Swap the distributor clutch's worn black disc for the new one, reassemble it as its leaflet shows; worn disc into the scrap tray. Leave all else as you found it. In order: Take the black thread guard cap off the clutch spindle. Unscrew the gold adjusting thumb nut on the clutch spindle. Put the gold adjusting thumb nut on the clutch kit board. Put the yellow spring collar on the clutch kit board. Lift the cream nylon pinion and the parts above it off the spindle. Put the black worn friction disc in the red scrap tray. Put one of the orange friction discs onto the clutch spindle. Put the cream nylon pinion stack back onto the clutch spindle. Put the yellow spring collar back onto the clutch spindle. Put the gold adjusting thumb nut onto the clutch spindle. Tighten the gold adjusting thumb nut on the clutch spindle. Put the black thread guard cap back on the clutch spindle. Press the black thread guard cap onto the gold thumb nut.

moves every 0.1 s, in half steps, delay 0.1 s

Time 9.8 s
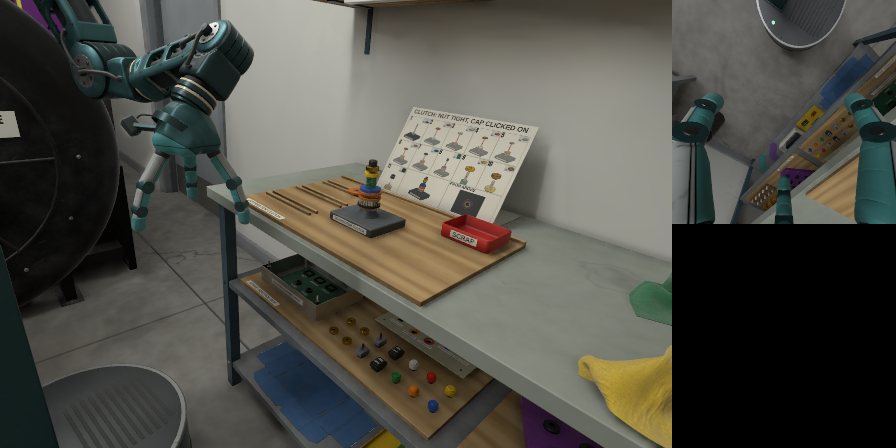C522 R446557395500600500565500576148t500416653i573542653m427542653e398511436

hold
B500500497
B500500491
B500500481
B500500471
R500500498 B500500461
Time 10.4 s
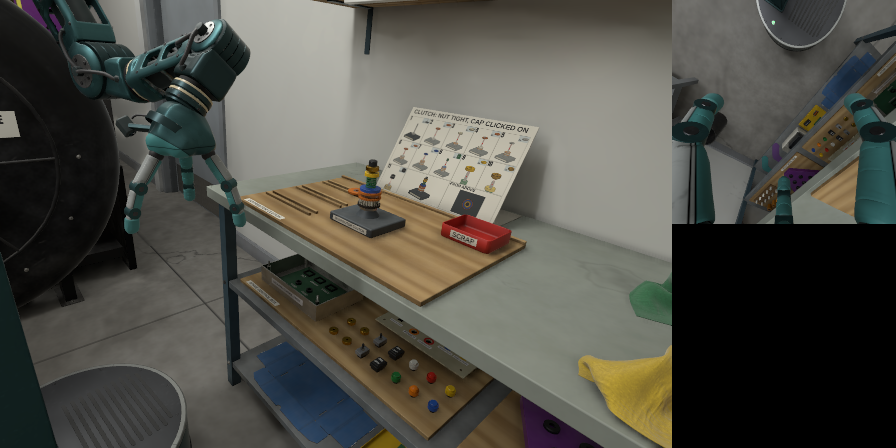C522 R444557390500600500569500573148t500416653i573542653m427542653e398511433

B500500453
B500500444
R498500498 B500500438
B500500431
B500500426
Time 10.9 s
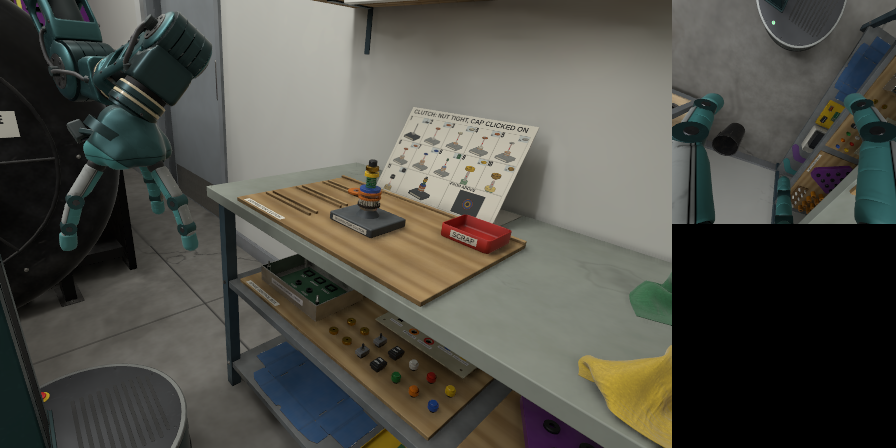C522 R431557370500600500582500557148t500416653i573542653m427542653e395511422

B500500421
B500500418
B500500416
B500500415
B500500415
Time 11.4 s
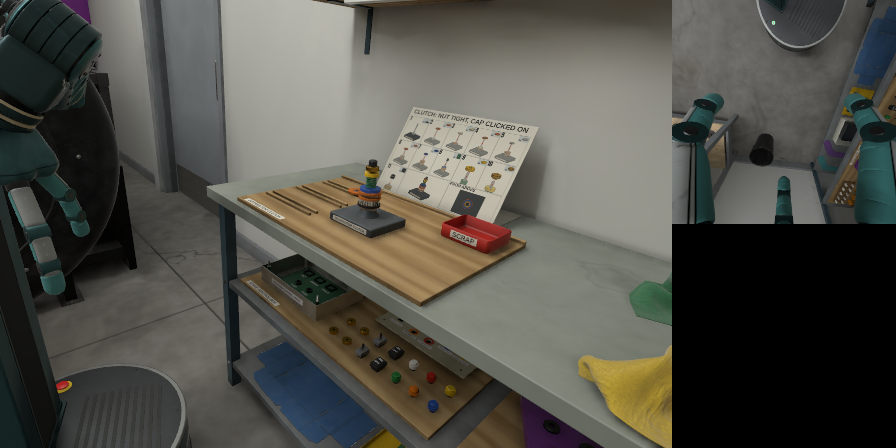C522 R407557347500600500595500531148t500416653i573542653m427542653e388511407

B500500416
B500500418
B500500422
B500500426
B500500432
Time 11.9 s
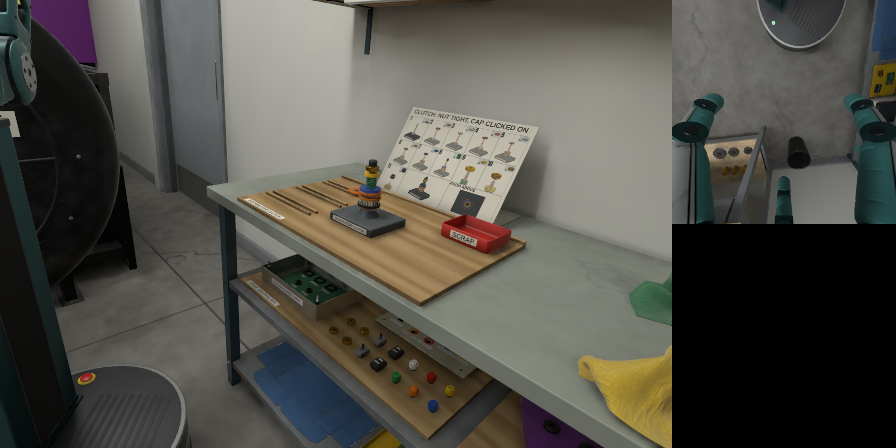C522 R377557333500600500600500502148t500416653i573542653m427542653e376511395

B500500438
B500500446
B500500454
B500500463
R502500500 B500500472
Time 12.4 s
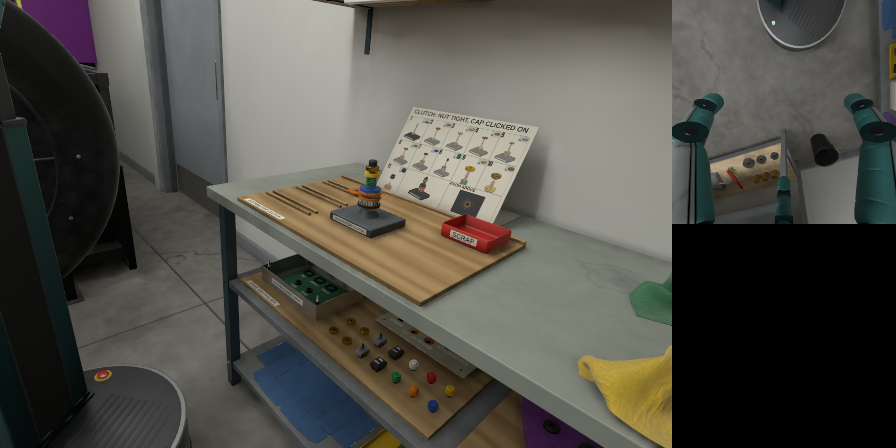C522 R357557328500600500599500483148t500416653i573542653m427542653e367511390

B500500482
B500500492
R502498502 B504500498
B513500500
B525500500
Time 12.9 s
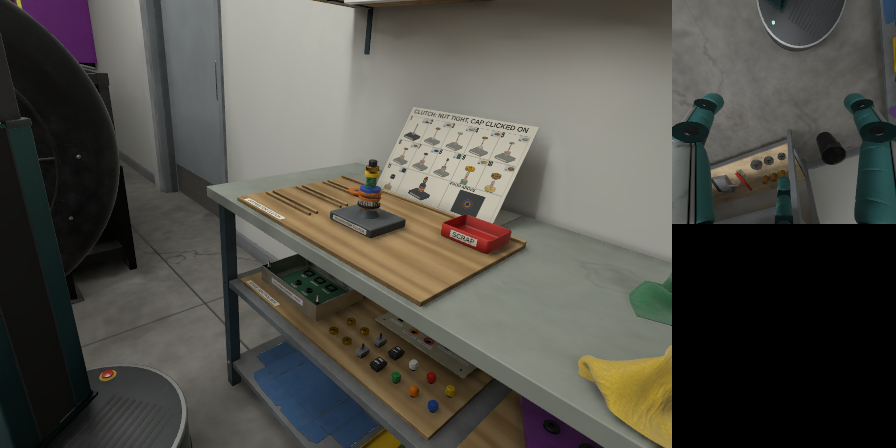C522 R354557328501600500598499480148t500416653i573542653m427542653e368511389

B537500501
B547500500
B555500500
B561500500
B566500500
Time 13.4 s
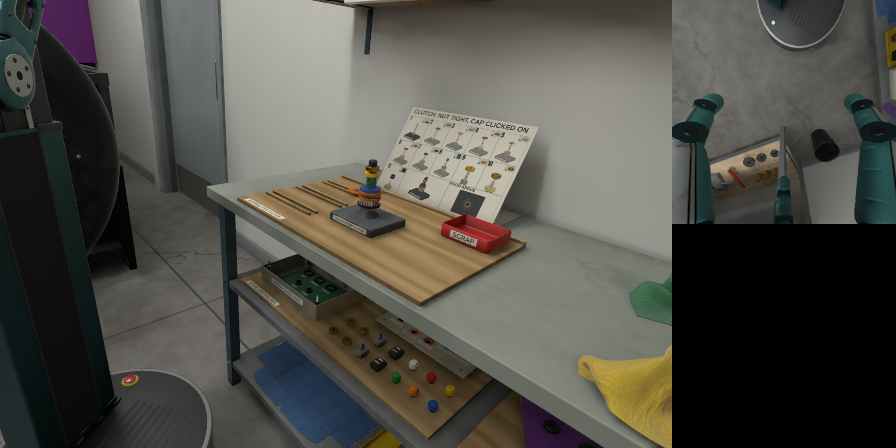C522 R379557323500600500598500480148t500416653i573542653m427542653e392511384

R500500500 B569500500
B570500500
B569500500
B565500500
B560500500
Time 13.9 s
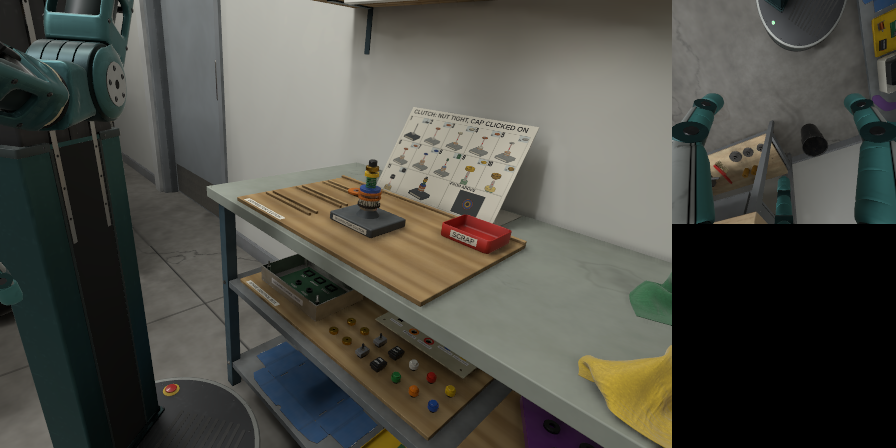C522 R415557315500600500598500480148t500416653i573542653m427542653e427511377

B553500500
B545500499
B535500499
B524500500
B513500500
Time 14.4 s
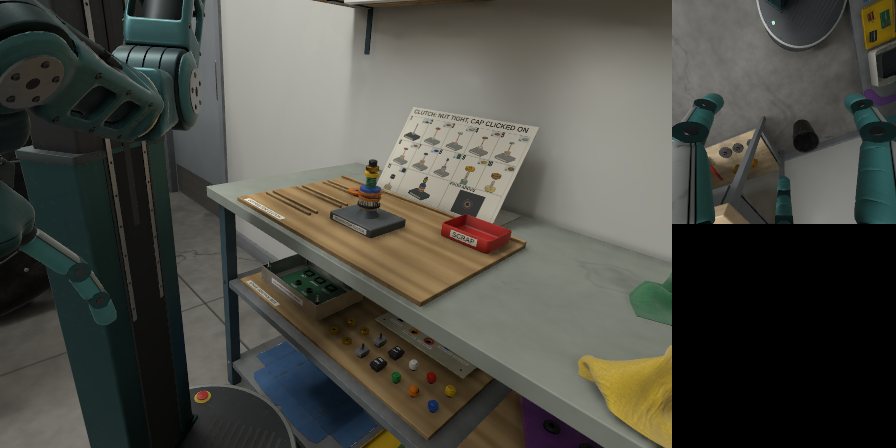C522 R436557311500600500598500480148t500416653i573542653m427542653e448511372

B503500505
B499500517
B499500535
R502500502 B500500551
B500500563
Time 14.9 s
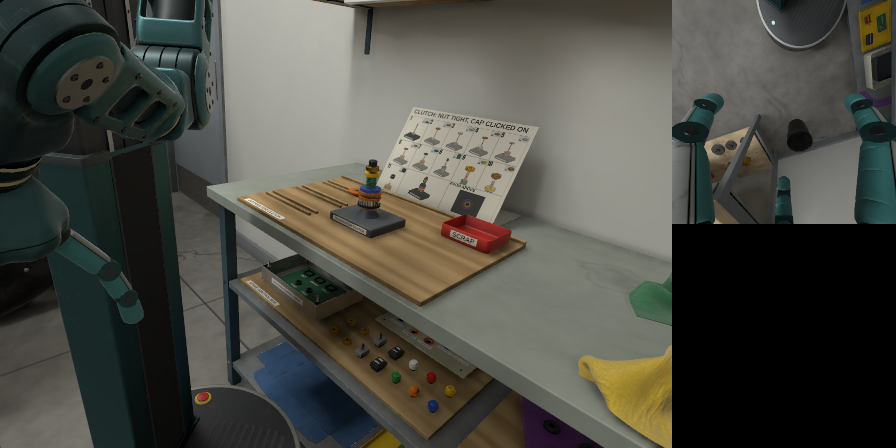C522 R445557312501600500599499488148t500416653i573542653m427542653e453511374

B500500570
B500500572
B500500569
B500500561
B500500550
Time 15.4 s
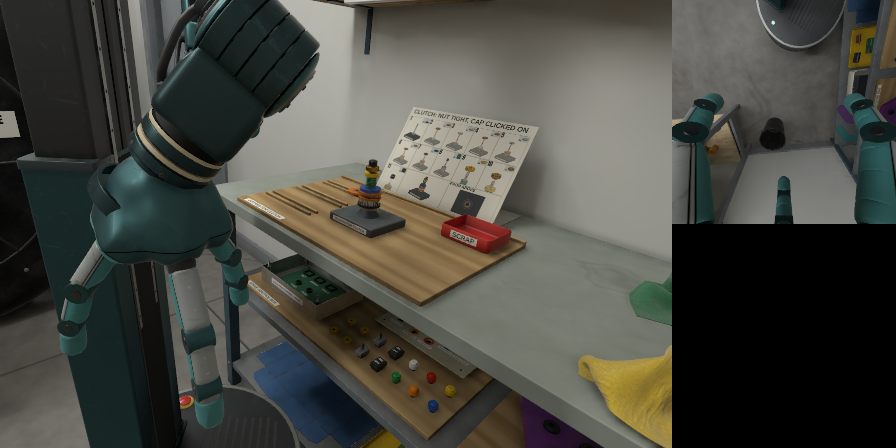C522 R472557321500600500599500513148t500416653i573542653m427542653e464511383

B500500535
B500500518
R500500498
hold
hold
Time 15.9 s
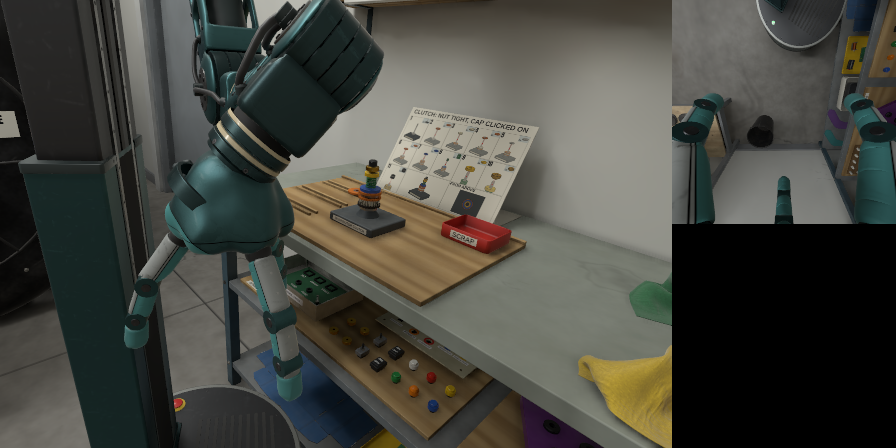C522 R479557324500600500598500519148t500416653i573542653m427542653e467511385

R498500500
hold
hold
hold
R500506500e500506500
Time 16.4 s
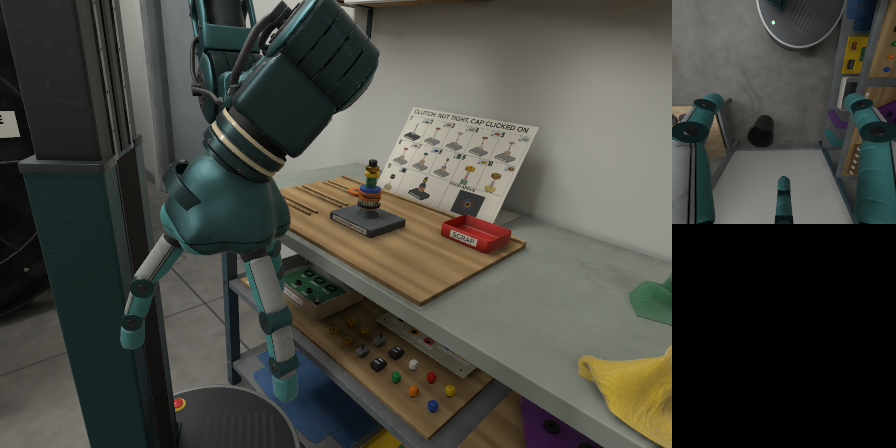C522 R479557324500600500598500519148t500416653i573542653m427542653e467511385

R500520500e500520500
R500538500e500536500
R500550500e500544500
R500554500e498546502
R500548500e500544502
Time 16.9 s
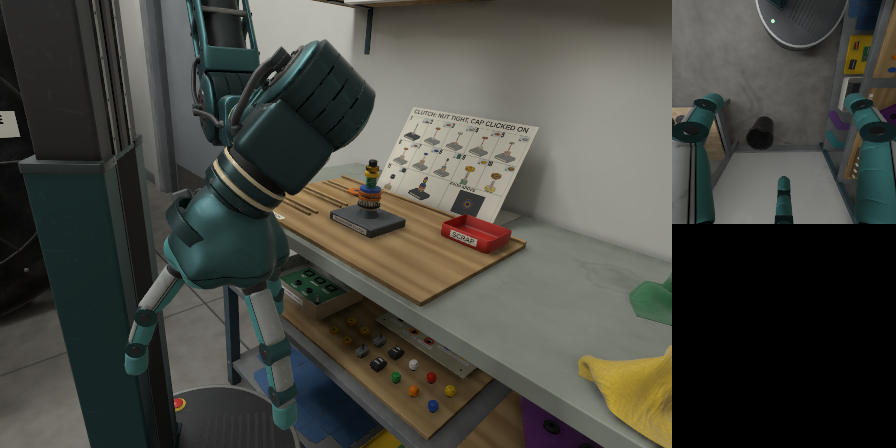C522 R479567324500600500598500519148t500416653i573542653m427542653e467519385

R500540500e500542500
R500526500e502540498
hold
hold
R500498500
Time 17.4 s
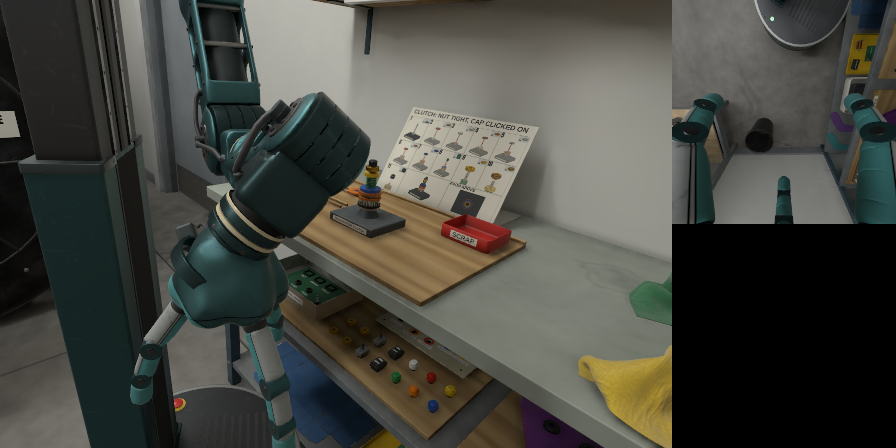C522 R479573324500600500598500519148t500416653i573542653m427542653e467527385

hold
hold
R510498503500496500500t500504500i496498500m504498500
R523492507500490498500t500510500i492495500m508495500
R544484513500482496500t500512500i490494500m510494500
R561478521500476496500t500510500i491495500m509495500
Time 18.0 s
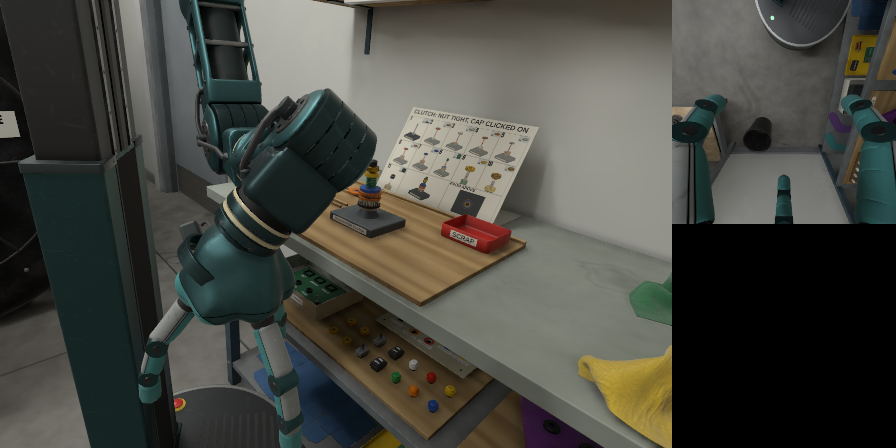C522 R482572324501600500597499524137t500423653i566538653m434538653e468527386

R578472527500468496500t500507500i491495500m509495500
R586468532501464494500t500505500i491495500m509495500
R589470538501462494500t500505500i491495500m509495500
R588472542501462494500t500506500i491495500m509495500
R584474548499462494500t500507500i490495500m510495500
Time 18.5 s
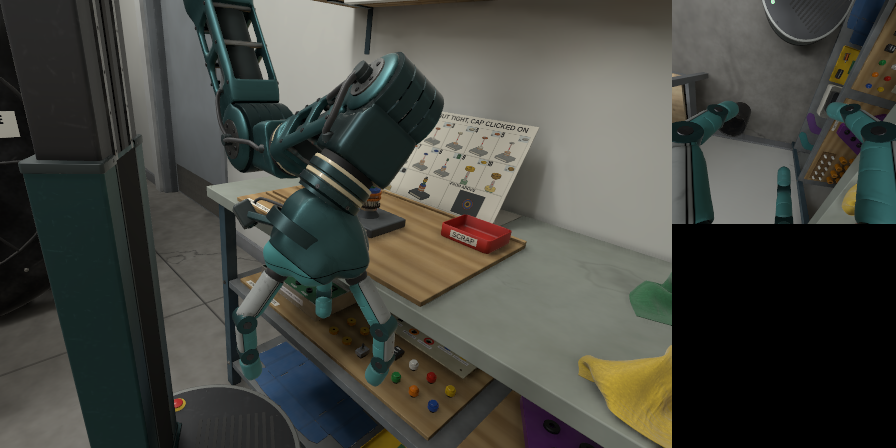C522 R503565332505600501585495552108t500434653i553530653m447530653e476526390

R583474551499462494500t500508500i490494500m510494500
R579476555501462494500t500508500i490494500m510494500
R576476559502462496500t500508500i490494500m510494500
R572478564502462496500t500508500i490494500m510494500
R568478566500462496500t500508500i489494500m511494500
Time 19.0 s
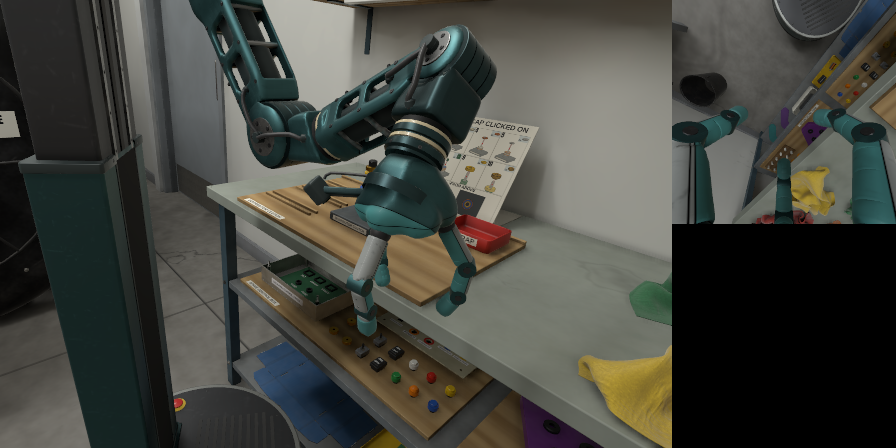C522 R524558346508600504563492577078t500447653i538522653m462522653e484526397

R565478569500462496500t500511500i489494500m511494500
R561478571500462496500t500512500i489494500m511494500
R555480576502462496500t500513500i495497500m505497500
R552482578502462496500t500513499i496498499m504498499
R548482581500462498500t500504499i497498499m503498499
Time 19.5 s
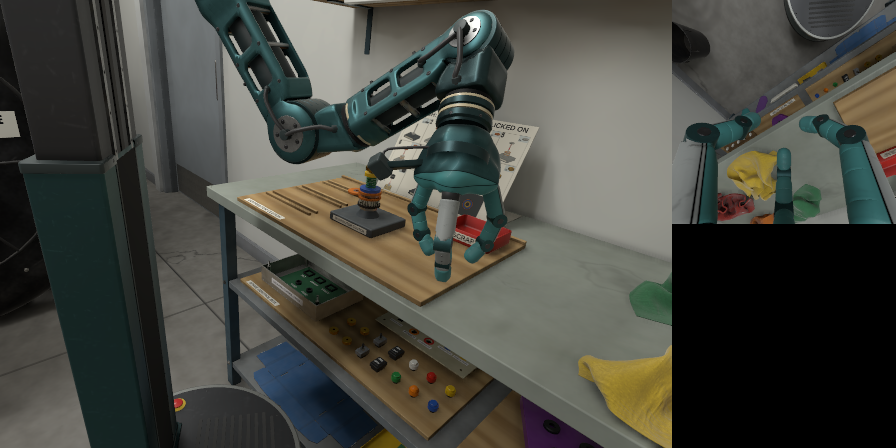C522 R540552365510599506532491594045t500464653i525514653m475514653e489525405

R544482581500462498500t500509497i485491494m515491494
R540484584500462498500t500502500i499500500m501500500
R535486586500462498500t500503501
R529486589500462498500t500502502
R525486588500462498500t500508497i491495496m509495496
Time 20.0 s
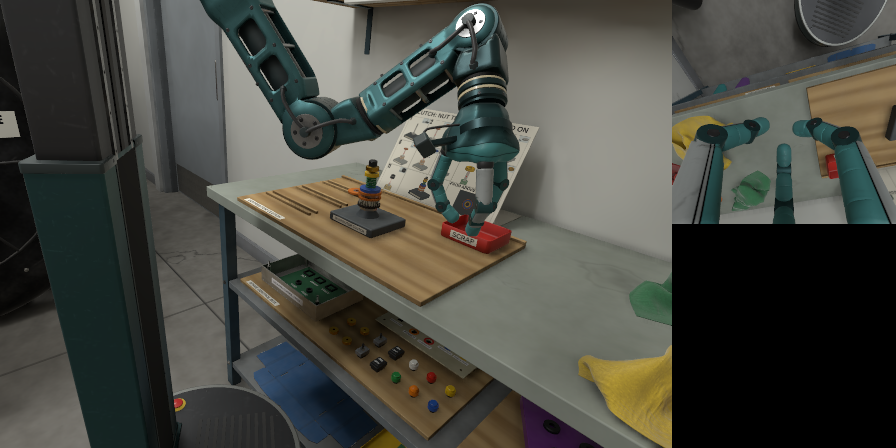C522 R551548387508599509498492600035t500472652i521512652m479512652e493526415

R521488588500462498500t500502500i501501500m499501500
R517490591500462500500
R511492591500462500500
R507492590500462500500
R501492591500462500500
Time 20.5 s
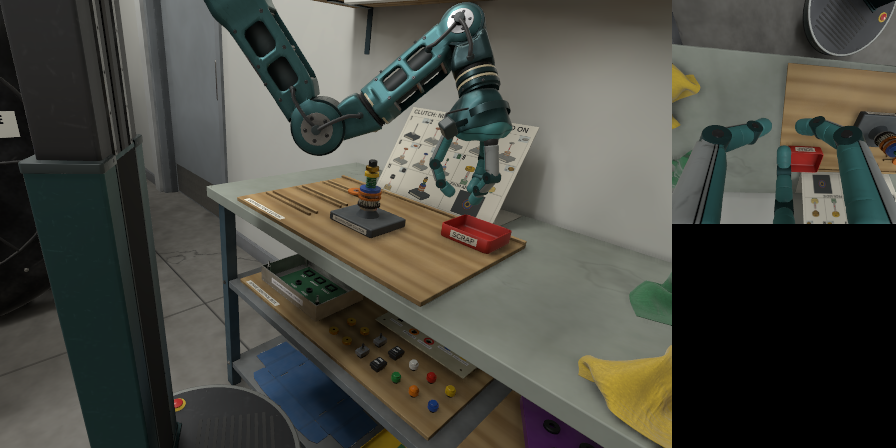C522 R555545411506599510464493593035t500474652i522513652m478513652e493526425

R497492589500462498500
R492494588498462498500
R488496588498462500500
R484498587498462500500
R480498585498462500500
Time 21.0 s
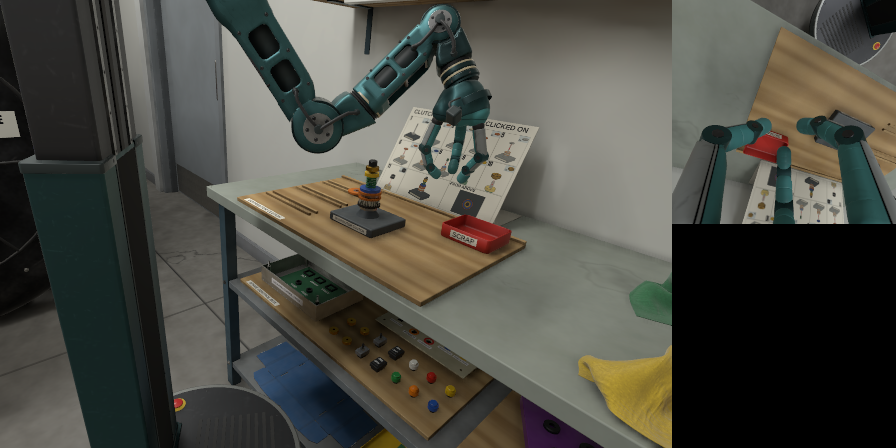C522 R554544434502600509435494576035t500474652i523513652m477513652e490528435

R476498583498462500500
R471498580498462500500
R467500576498462500500
R465502577498462500500
R463502575498462500500
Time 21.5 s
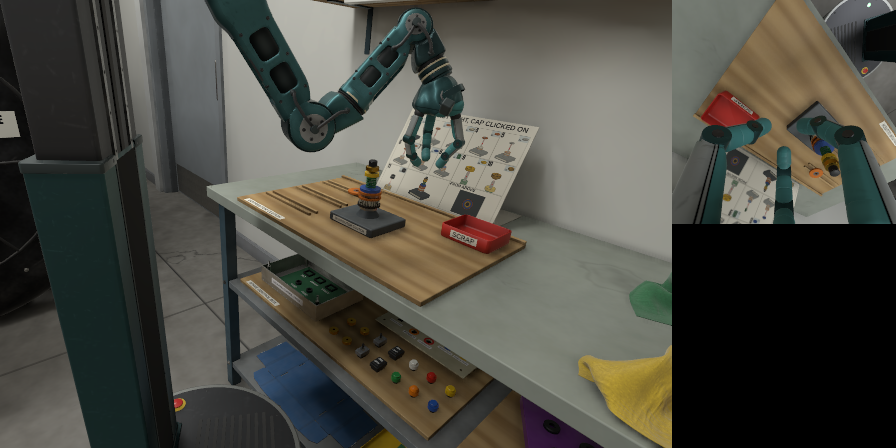C522 R547544455500600507413496549035t500474652i523513652m477513652e485530443

R458502571496462498500
R456504568496462498500
R454506566498462498500
R451506564498462500500
R449508559496462498500
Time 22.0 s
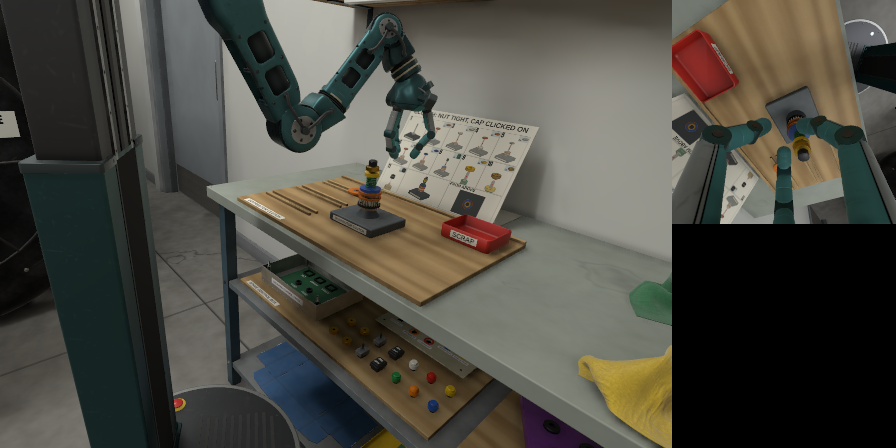C522 R536545473499600503401499517035t500474652i523513652m477513652e477532449

R452510552496466498500
R457510545498470498500
R470506532500478500500
R482504520500486500500
R493502509
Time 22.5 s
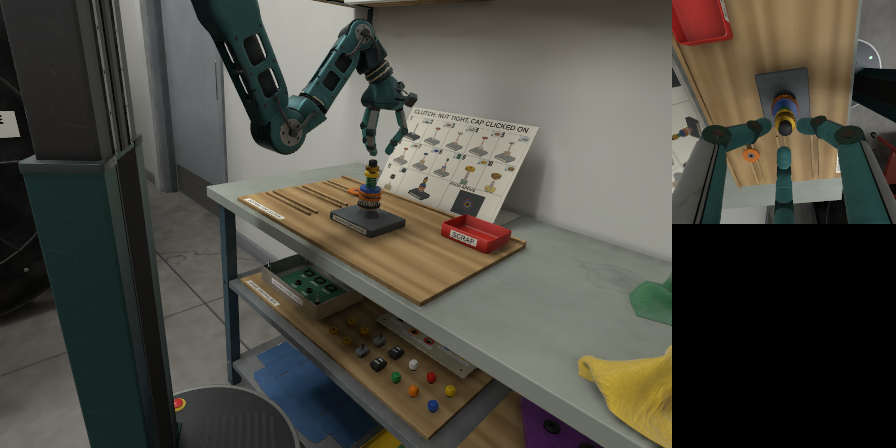C522 R525547485500600500400500491035t500474652i523513652m477513652e471534450

hold
hold
hold
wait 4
R498506500
R498514500
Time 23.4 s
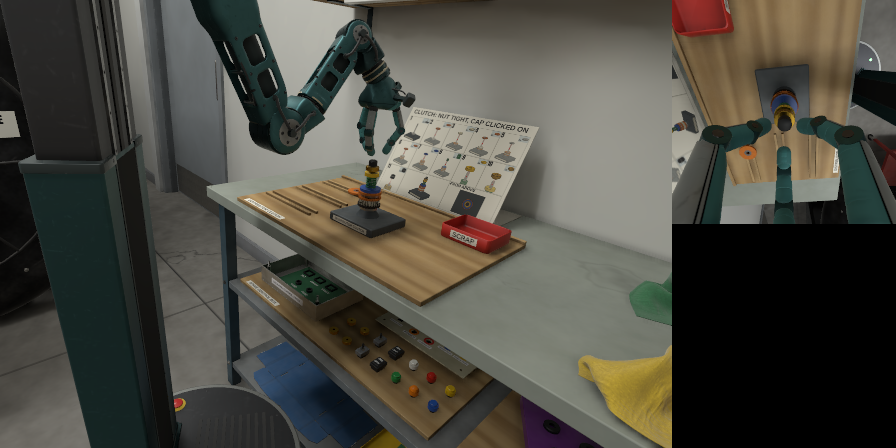C522 R525547485500600500401500489035t500474652i523513652m477513652e471534450

R498526500
R500534500t500503500i499499501m501499501
R500530500t500505500i497498501m503498501
R500520500t500505500i496498500m504498500
Rt500505500i495497500m505497500
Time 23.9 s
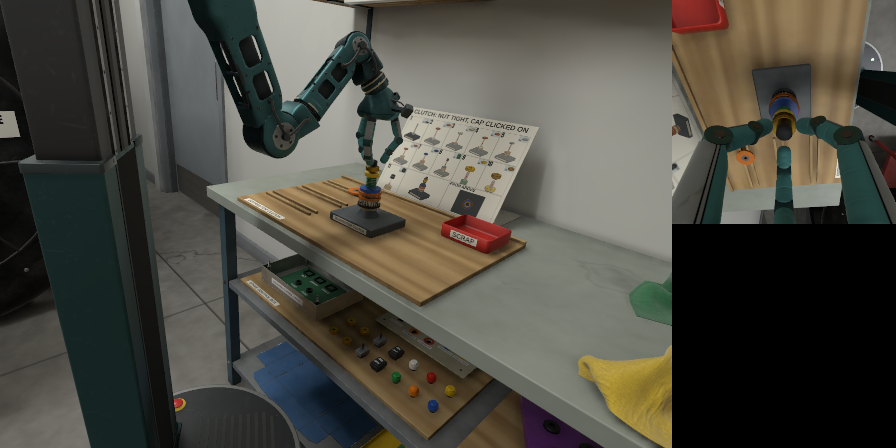C522 R524554485500600500401500489031t500478652i521512653m479512653e468535448

R500502500t500505500i495497500m505497500
Rt500505500i495497500m505497500
Rt500505500i495497500m505497500
R500500500t500500499i495497500m505497500
Rt500502499i498499499m502499499
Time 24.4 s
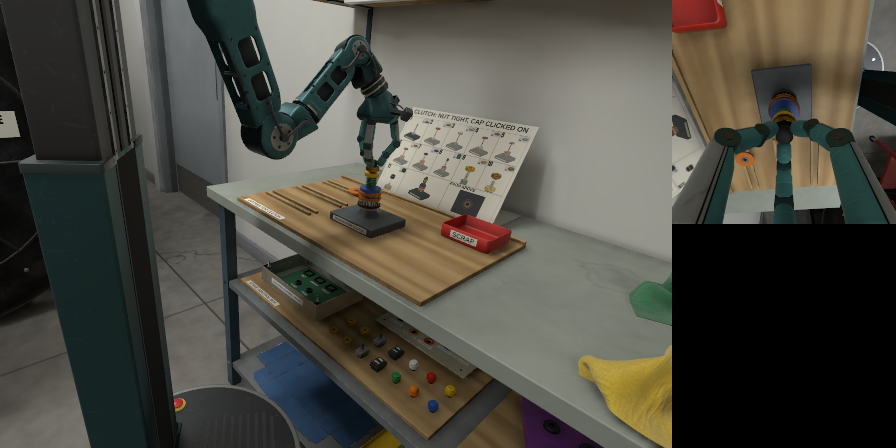C522 R524554485500600500401500489018t500483653i515509653m485509653e467535447

Rt500514493i483490489m517490489
Rt500527484i469482475m531482475
Rt500534477i461477463m539477463
hold
R500498500t500532478m537479466
R500492500
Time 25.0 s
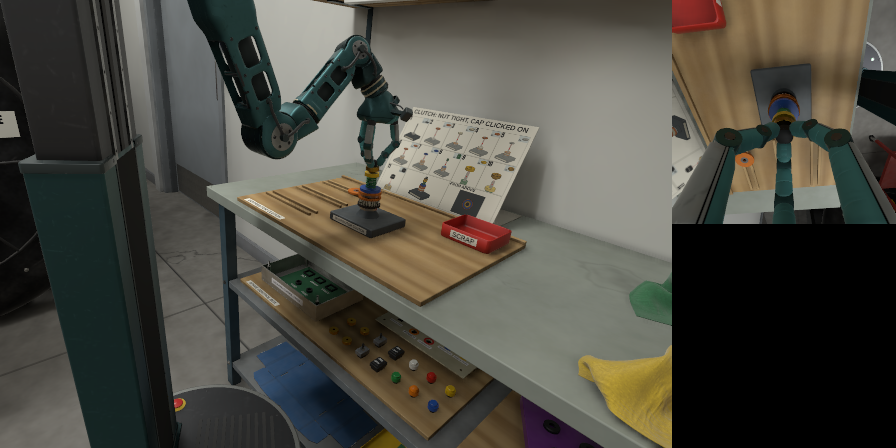C522 R524554485500600499401499490014t500485652i515508653m488507652e468535448

R500486500
R500480498
R500484498
R500490500
hold
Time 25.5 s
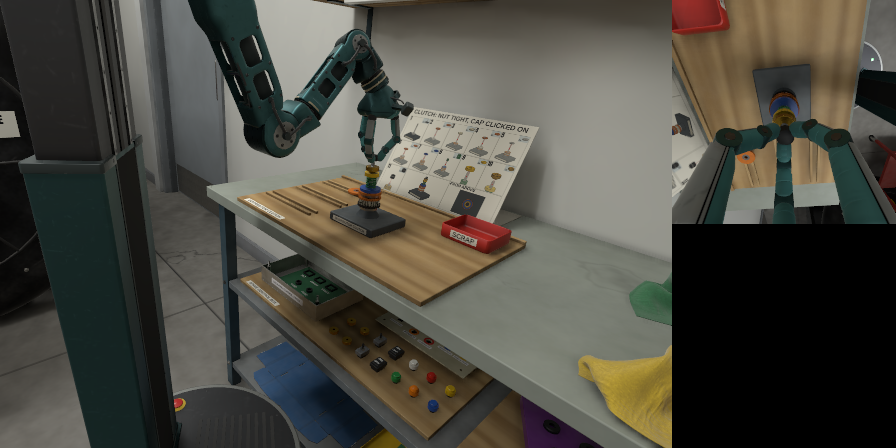C522 R524551485500600500401500489012t500486651i514508652m488507651e469535449

hold
hold
R504496503
R514494512m536480468
R534498530
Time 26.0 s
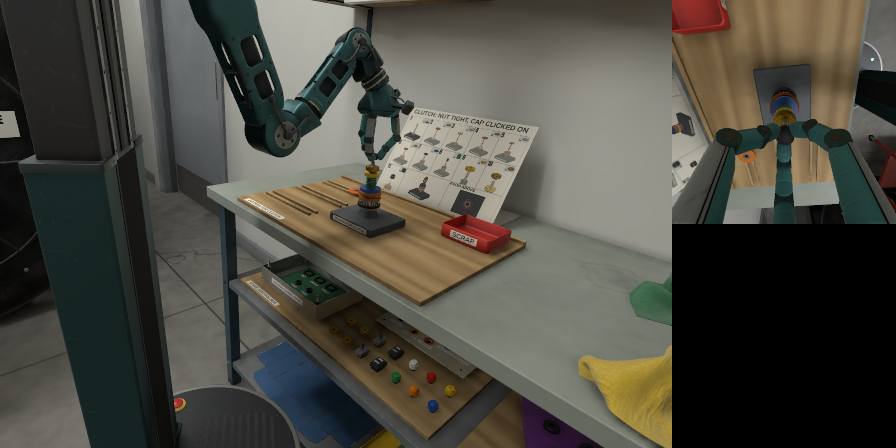C522 R525550486500600500401500489012t500486651i514508652m488507651e470534450

R552506546
R568520560500502500500
R574538566
R570560562
R559580551
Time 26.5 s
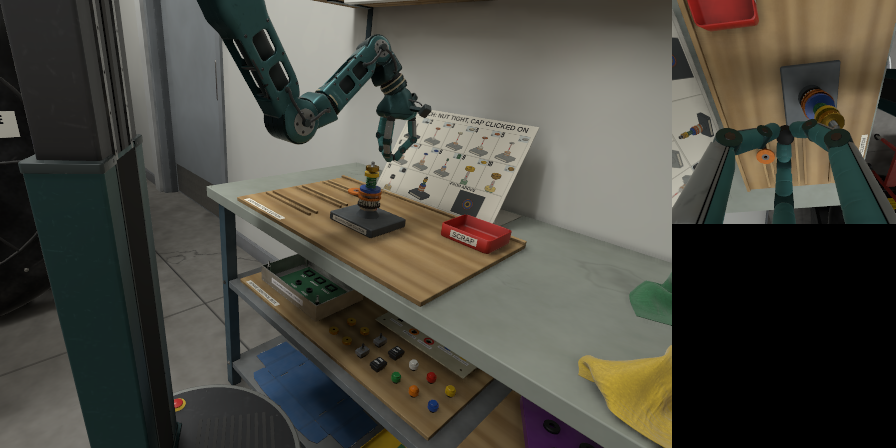C522 R540556499499600499400499490012t500486651i514508652m488507651e480527459

R543596537
R527606525
R514606512
R505598505
R500578500
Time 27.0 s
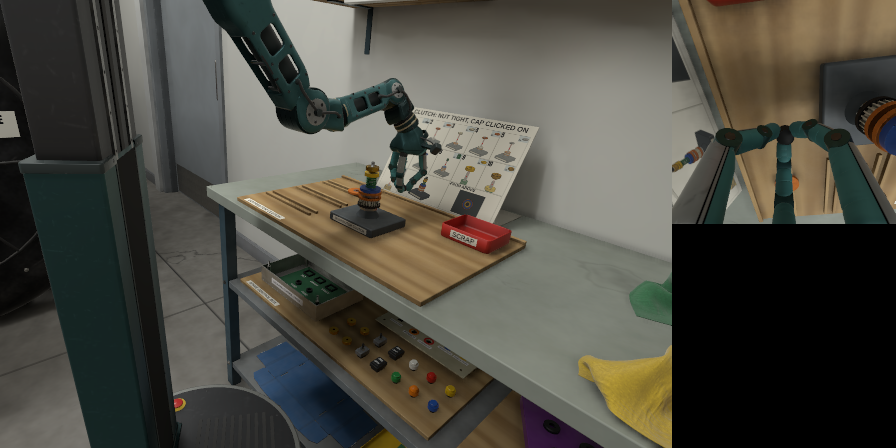C522 R549581507499600499400499490012t500486651i514508652m488507651e483524461

R500554498t500524485i469481475m529484478
R500534500t500509496i488493494m511494494
R500522500t500499500i500500501m500500501
Rt500499500i501500500m499500500
Rt500499499i501501499m499500499
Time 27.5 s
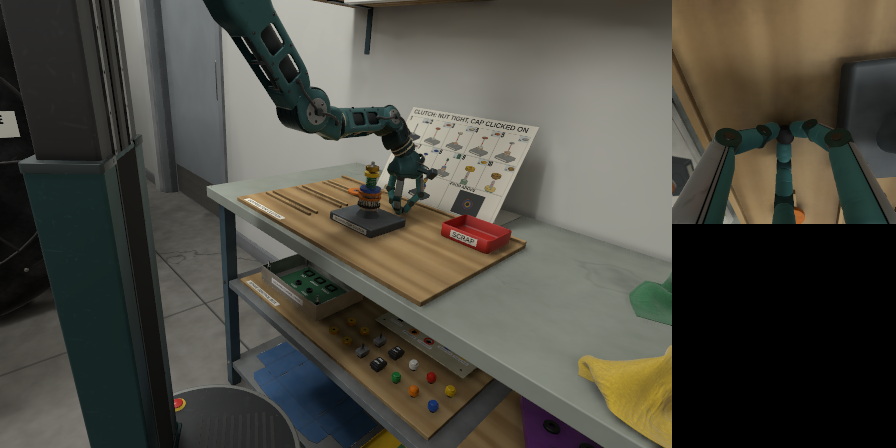C522 R549592507500600500400500490016t500484652i515509653m486508653e483524461

Rt500499499i502501499m499500499
Rt500495499i505503499m495503499
Rt500491500i508504500m492505500
Rt500492501
Rt500496501i503502501m496502501
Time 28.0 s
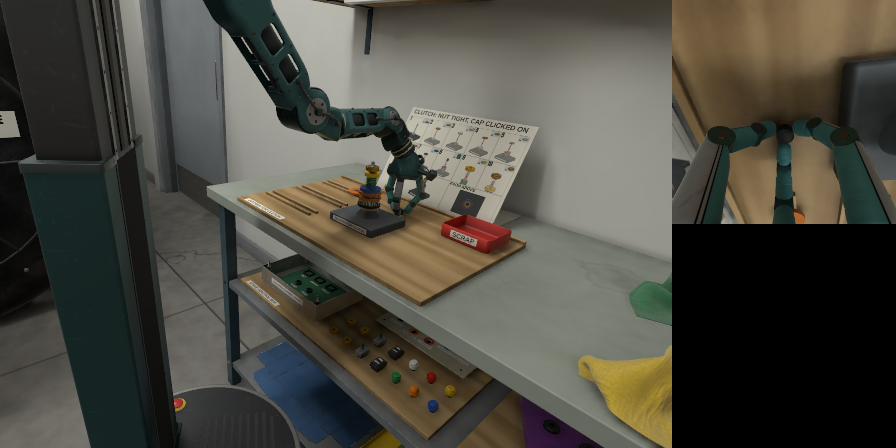C522 R549592507500600500400500490030t500477651i521512652m480511652e483524461

Rt500499501
hold
hold
R500490500
R500476500
R500452500
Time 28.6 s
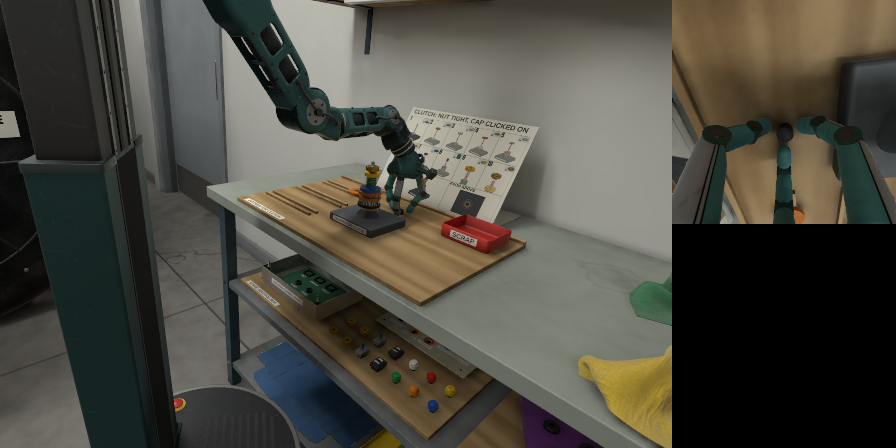C522 R549590507500600500400500490035t500474652i523513653m478513652e482525461

R500428500t500497500i502501500m497501500
R500406500t500494500i505503500m495503500
R498396498t500495500
R493394491i503502500
R482398484
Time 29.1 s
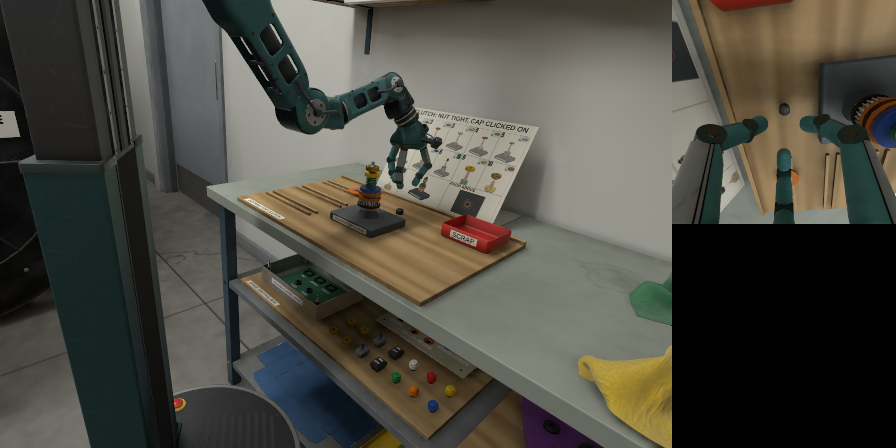C522 R548566506500600500400501490046t500469652i527516653m473515652e483524461

R468414472498508502500
R455432459498518502500
R439452443500526500500
R428470436500530500500
R428486436498530502500
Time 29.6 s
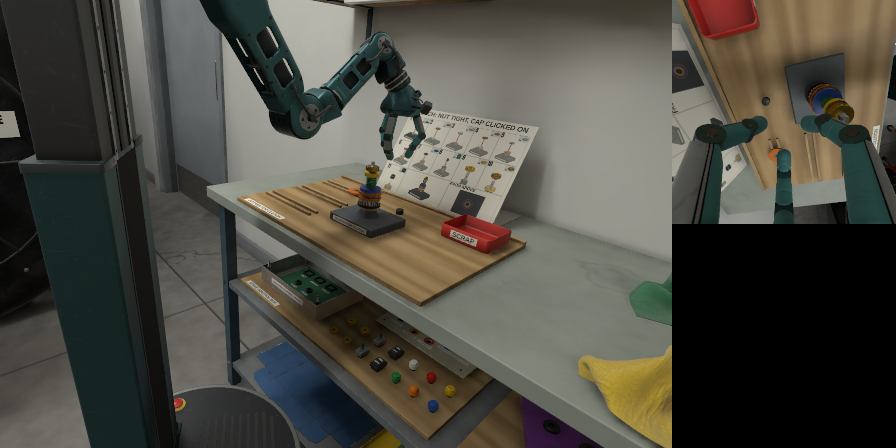C522 R535550495501600501400501506046t500469652i527516653m473516652e477529457

R437496443498526502500
R455502459498518502500
R471504473498510502500
R488502487
R498502496498502500500
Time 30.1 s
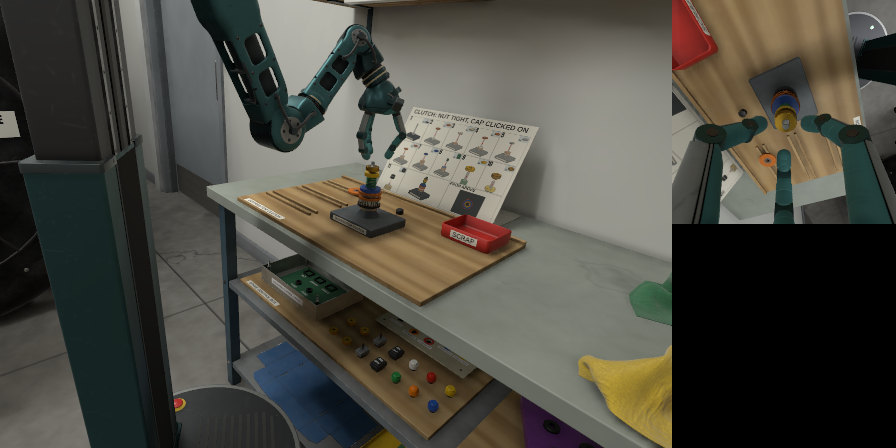C522 R524549485500600500402500520046t500469652i527516653m473516652e471533452

hold
R500500502
hold
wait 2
R500502500500502500500
R500504500500504500500
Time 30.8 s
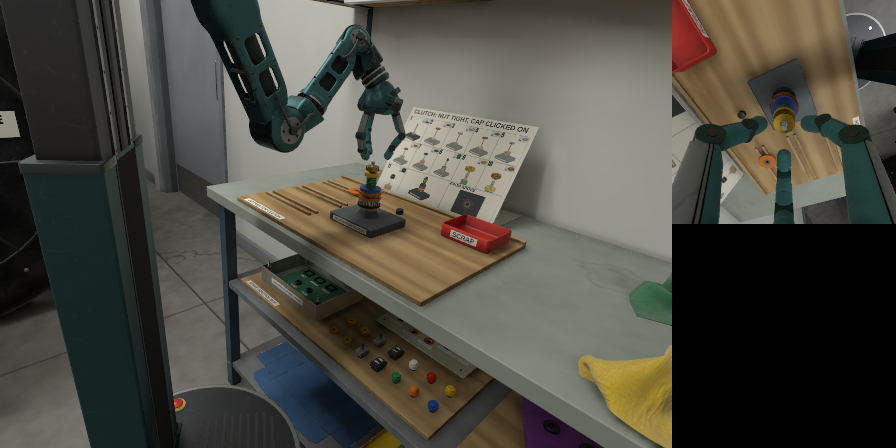C522 R524549485500600500402500521046t500469652i527516653m473516652e471533453

R500508500500510500500
R500512500500514500500
R500516500500520500500
R500520500500524500500
R500522500500526500500
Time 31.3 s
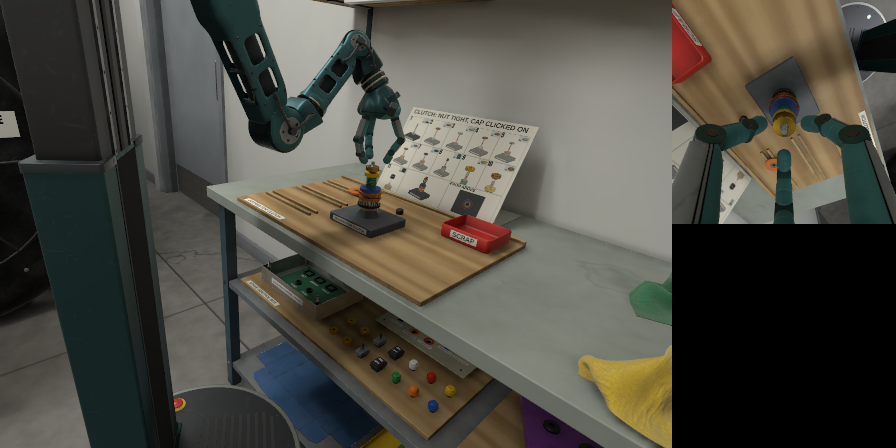C522 R524553485500600500406500535046t500469652i527516653m473516652e470533453

R500522498500526500500
R500518498500524500500
R500514500500518500500t500503500i497498500m502499500
R500510500500512500500t500505500i495497500m504498500
R500506500500508500500t500505500
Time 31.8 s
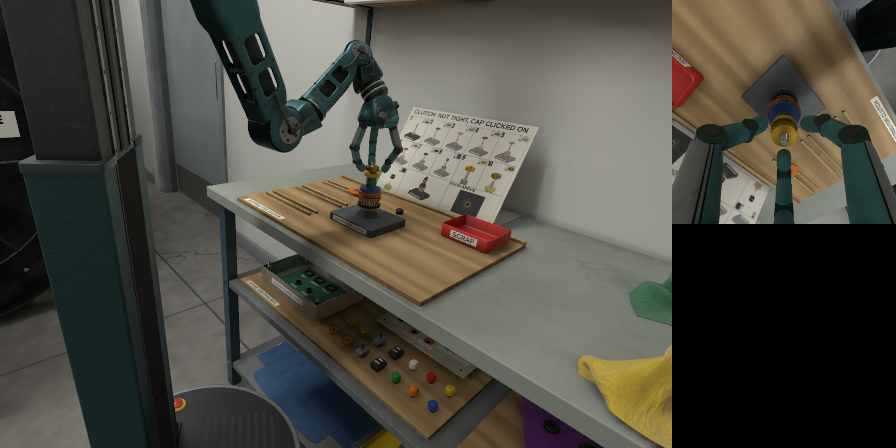C522 R524557485500600500414500551042t500471652i525514653m474515652e470533453

Rt500505500i495497500m504498500
Rt500505500i495497500m504498500
Rt500505500i495497500m504498500
Rt500505500i495497500m504498500
Rt500505500i499499499m504498500
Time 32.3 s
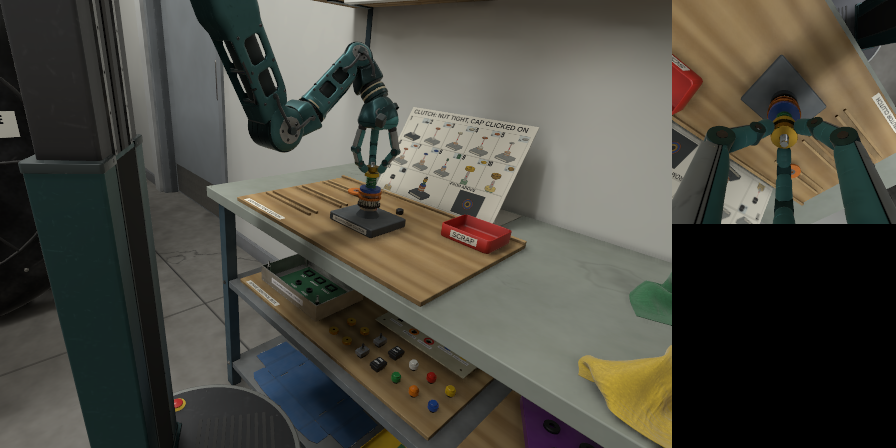C522 R524558485500600500415500553028t500479653i519511653m480512653e470533453

Rt500505498i492496496m506496497
Rt500514493i480488489m519489490
Rt500519489i475485484m524486485
Rt500518490i476486485m523487486
hold
Rt500517491m522488487
hold
hold
R500496500
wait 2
R500496500500472500500
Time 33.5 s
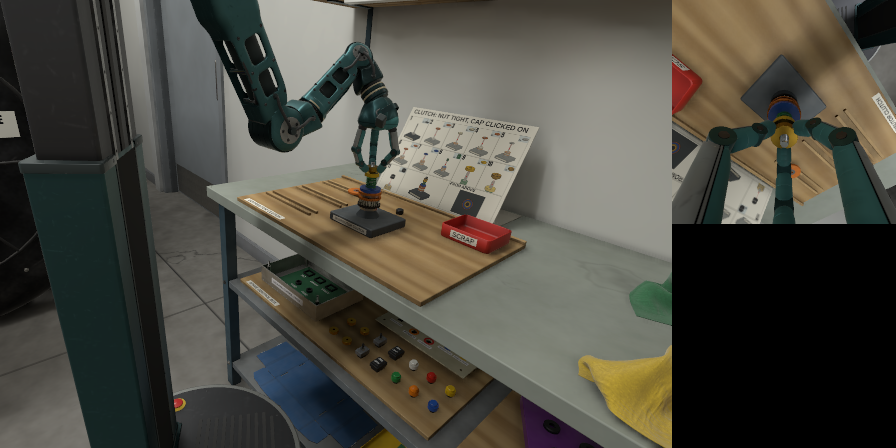C522 R524558485500600500415500553025t500480652i518510652m481511652e470533453

R500496500500446500500
R500496500502432500500t500519490i475485484m523487486
R502496500502430500500t500522488i473484482m525486484
R502496500500430498500t500525486i470483479m528484481
R502496500500432498500t500526486i469482478m529483480
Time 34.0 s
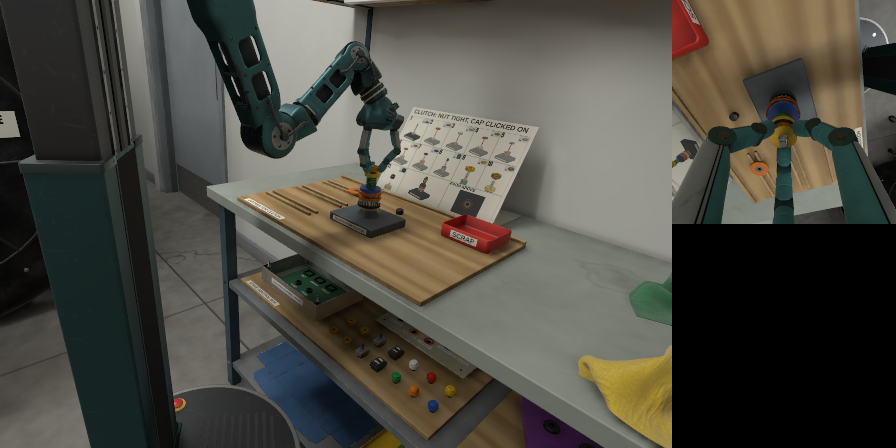C522 R524558485500600500400500500024t500480652i517510652m482510651e467536447

R502496500502432500500
R502496500502436500500i470482478
R502496500502460500500
R502496500500484500500
hold
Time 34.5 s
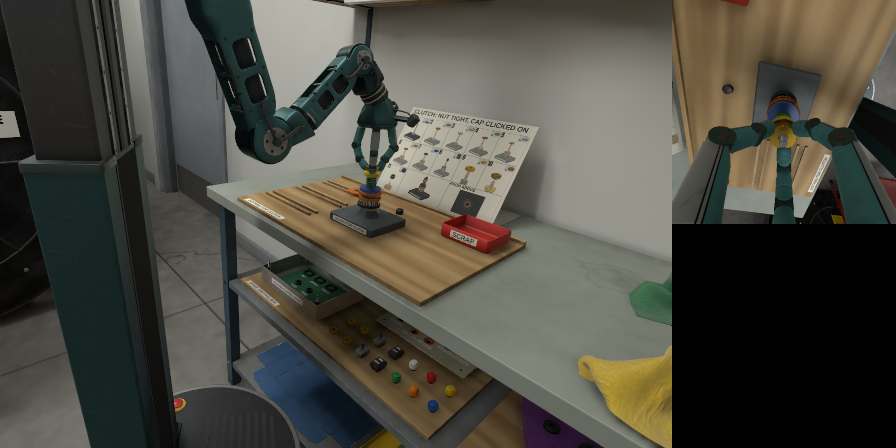C522 R524558485500600500409500459024t500480652i517510652m482510651e466537443

hold
Rt500520490i477486485m523487486
R504496500t500507497i491495496m508495496
R506496497t500499500i501500500m499500500
R508496497t500499500
R507498495t500498500i501501500m499500500
